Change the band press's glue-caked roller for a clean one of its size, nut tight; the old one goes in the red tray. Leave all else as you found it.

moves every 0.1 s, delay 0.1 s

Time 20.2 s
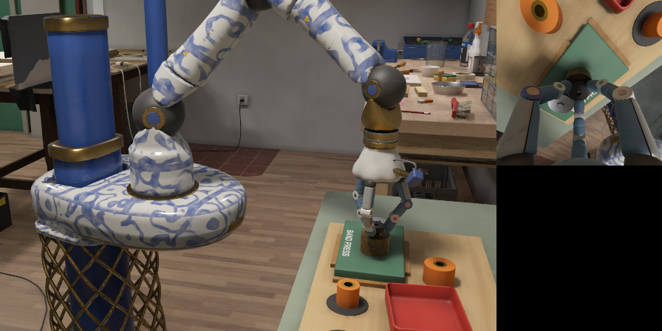C518 R556601480500600500401500489026t500478646i518511647m482510646e504497527

R500499501500441500500t500510496i486491492m512494494
R500500501500441500500t500511495i484490491m514493493
R499499501500442500500i483490491m514492493
R499499501500441500500
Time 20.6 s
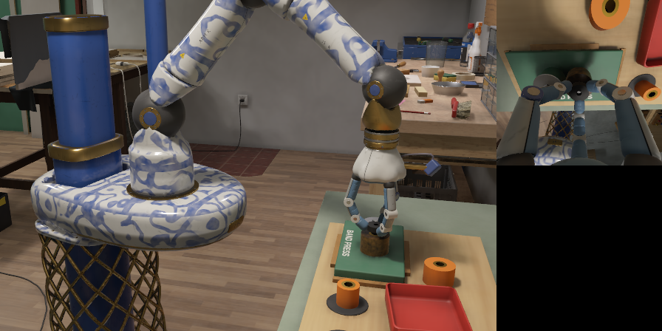C518 R556601480500600500444500417025t500479646i518510646m483511646e501495522

R499499501500441500500
R499499501500441501500
R499499501499441501500
R499499500500441500500
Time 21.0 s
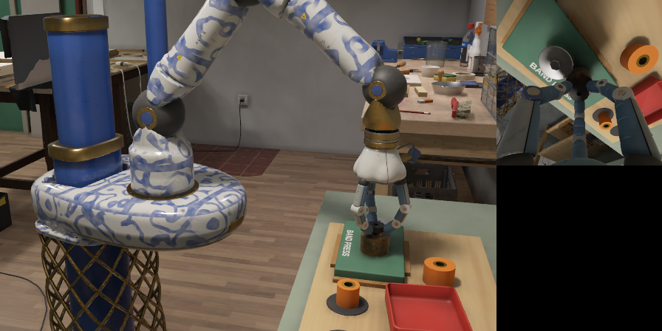C518 R556601481500600500528500404025t500480645i518511646m483511646e498494517

R499499500500441500500
R499499500500441500500
R499499500500442500500
R499499500500443500500m516492492
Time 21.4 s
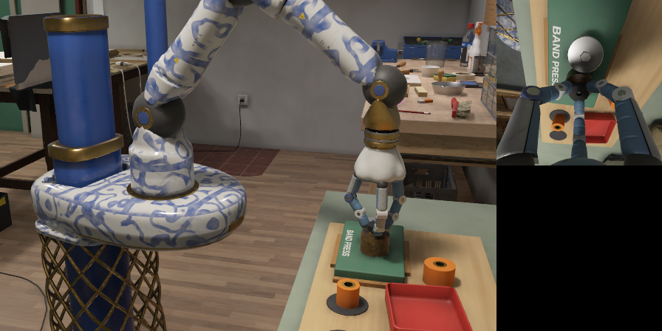C518 R556601481500600500592500462025t500480645i517511646m482510646e495494511

R500499500499442500500
R500499500499442500500
R500499500500442500500
R500499500500443500500
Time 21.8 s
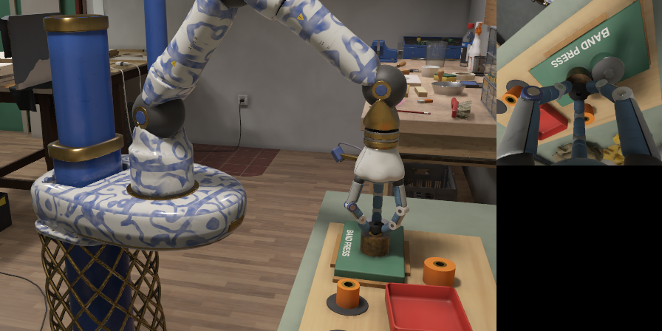C518 R556601481500600500589500545025t500479645i517511646m482510646e492495506

R500499500499442500500
R500499500499442500500
R500499500500442500500
R500499500500442500500
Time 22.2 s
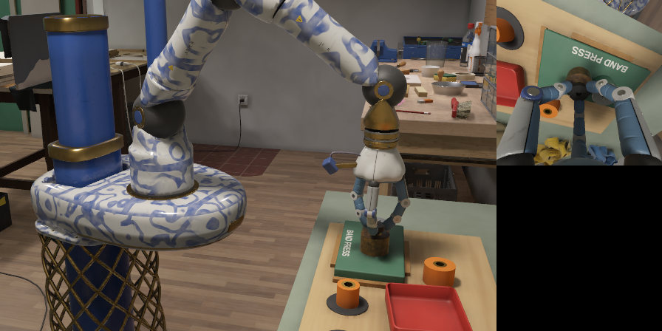C518 R556601481500600500522500598025t500479646i517510646m482510646e489496500

R500499500499442500500
R500499500499442500500
R501499500500446500500
R501499500500466500500m516494492
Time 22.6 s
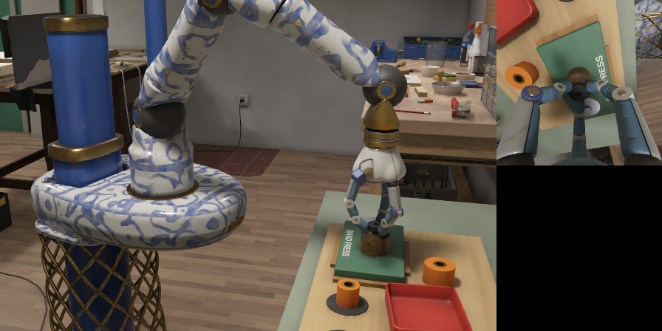C518 R556601480500600500440500580025t500479646i517510646m482510646e487499494

hold
hold
R500499501
Rt500508497i488493494m512494494
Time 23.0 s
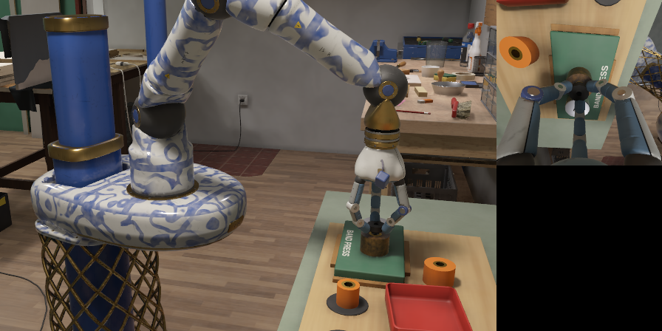C518 R556601480500600500425500566025t500479646i518510646m483511646e486499493

R500499501500503500500t500503499i496498498m504498498
R500498501500508500500t500499500i500501500m499500500
R500499501500519500500i501501500m499501500
R500500500501530500500t500499500i501501500m498501500
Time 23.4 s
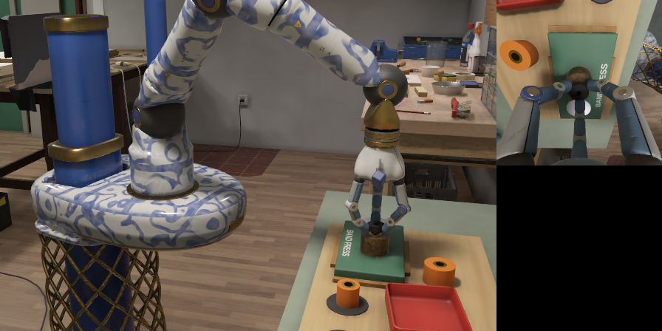C518 R556601481500600500435500576029t500477646i520511647m482512646e487498495

R500500500501543500500t500498500i501501500m498501500
R500500500500554500500t500497500i502501500m497502500
R499500500500559500500t500497499i502501500
R500500500500559500500i502501500m498501500
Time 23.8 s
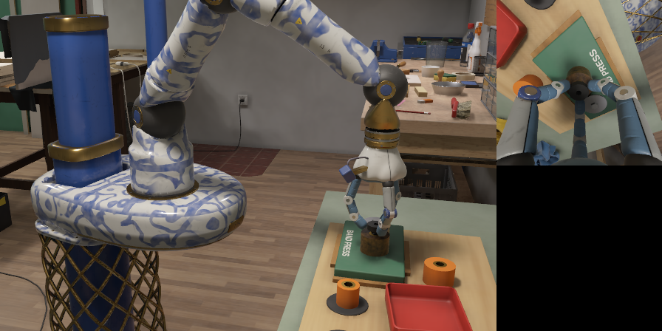C518 R556601481500600500505500600034t500474646i521512647m479513646e489497500

R500499500500559500500t500499500i502501500m498500500
R500500500501558500500i502501500
R500500500501559500500t500499501m498500501
R500500499500559500500
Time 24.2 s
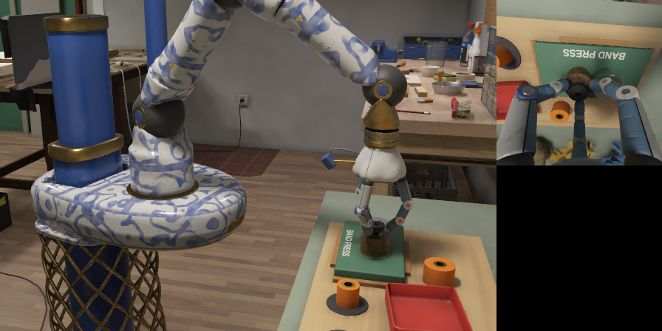C518 R556601481500600500581500558038t500473646i523513647m477513646e492495506

R500499500500559500500
R500499500500559500500
R500500500501559500500
R500500500501559500500
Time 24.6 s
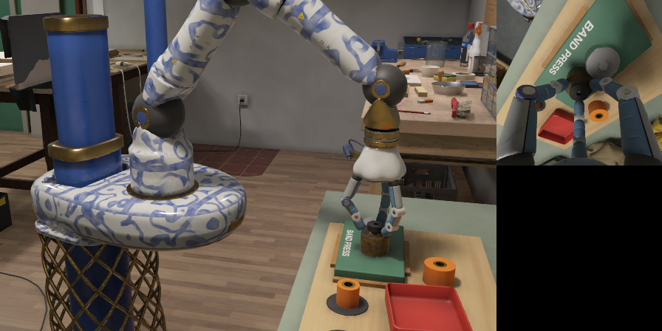C518 R556601481500600500596500472039t500472646i524514647m476514647e495494511

R499500500500559500500
R499500500500559500500
R500500500500559500500
R500500500500559500500
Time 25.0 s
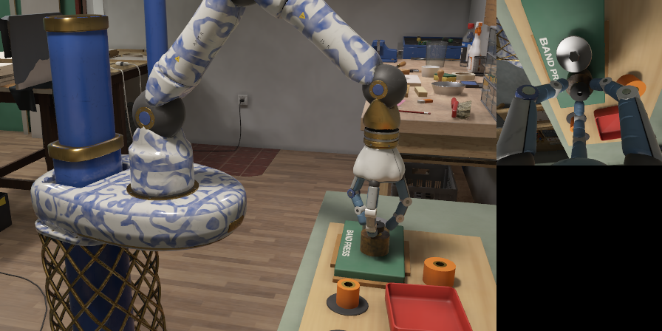C518 R556601481500600500539500408039t500472646i524514647m476514647e498494517

R500500500500560500500
R500500500500560499500
R500500500500558499500
R499499500501559500500
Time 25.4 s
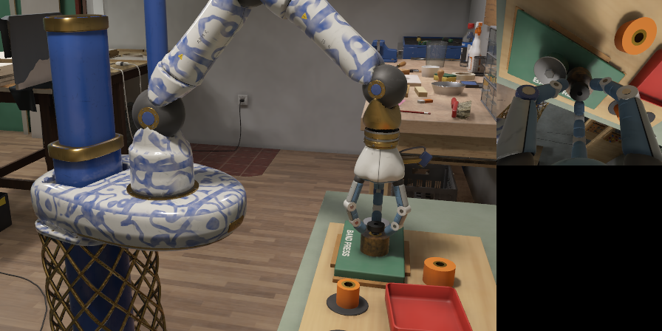C518 R556601481500600500452500412039t500472646i524514647m476514647e501495522

R499499500501559500500
R500500500500559500500t500502501i497498500m503498500
R500500501500559500500t500504501i495497500m505497500
R500500500500555500500t500505500m505497500
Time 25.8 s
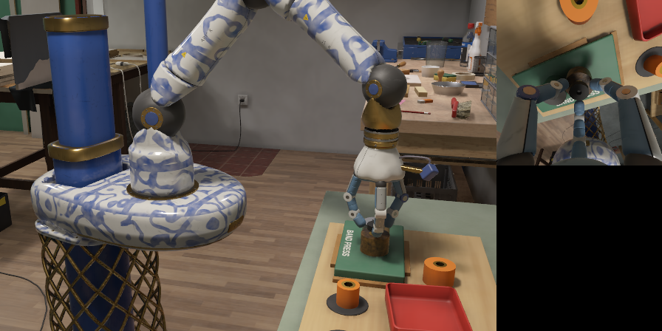C518 R556601481500600500402500483034t500474647i522512647m478512647e504497528

R500500499500534500500t500506500i495497500m505497500
R500500500500512500500t500503499i497499499m502499499
Rt500507497i491495496m508495496
Rt500511495i485492492m514491492
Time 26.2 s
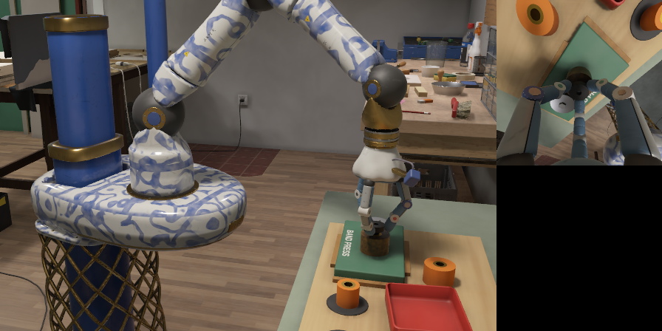C518 R556601481500600500401500513027t500478647i519511647m482511647e505497530

R500500500500495500500t500513494i483490491m516490491
R500499500500475500500
R500499500500454500500
R500499500499445500500
